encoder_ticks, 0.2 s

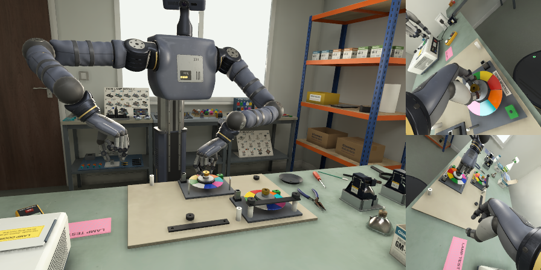R joints 51 88 -71 106 120 -52 -70, 401 -376 188, 0 0 -100, 34 94 0, 14, tips 15 27 124, 15 68 125, 6 44 74, -10 40 66, -21 39 60. L joints 43 24 -75 102 68 -60 -35, 369 -43 77, 1 1 -100, 19 98 1, 17, tips 17 -32 125, 24 -61 126, 6 -65 125, -9 -41 65, -21 -39 59. Torso joints 779. Base. Camera 1148 -489 444, -85 47 -24, 47 88 3
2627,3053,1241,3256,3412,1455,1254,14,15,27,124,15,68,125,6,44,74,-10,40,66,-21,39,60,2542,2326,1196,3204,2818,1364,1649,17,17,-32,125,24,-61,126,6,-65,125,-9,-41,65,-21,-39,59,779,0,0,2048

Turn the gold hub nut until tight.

2626,3052,1240,3252,3415,1454,1250,14,15,27,125,15,68,125,6,43,74,-10,40,66,-21,39,60,2617,2249,1162,3063,3026,1233,1279,1,16,-52,118,22,-52,123,5,-58,122,-10,-41,62,-20,-40,56,779,0,0,2048
